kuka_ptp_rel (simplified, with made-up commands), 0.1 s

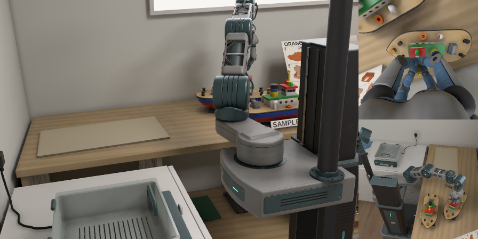R joints 81 38 42 39 -1 99 -49, -145 -585 199, 0 1 -100, 36 -93 -1, 1, tips 0 -8 158, 11 0 158, 0 12 158, -9 0 157. Torso joints 580. Base. Camera 547 1013 557, -22 -92 -32, -97 25 -4

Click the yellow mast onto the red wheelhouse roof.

PTP_REL {A1 0.19, A2 -0.15, A3 0.14, A4 -0.16, A5 0.29, A6 0.04, A7 -0.32}
GRIP(0.0)
